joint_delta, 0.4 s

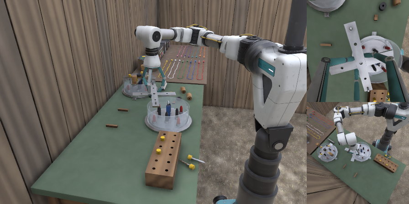R joints 95 69 -82 107 -88 99 81, 471 -314 142, 1 -1 -100, -73 68 -1, 39, tips 0 -18 196, 28 11 199, -28 11 199. Torso joints 306. Base. Camera 489 738 625, -2 -89 -45, -100 3 -2

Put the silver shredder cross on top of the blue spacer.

R522528489617531502742485t500508498i470492491m529492491 B500500500
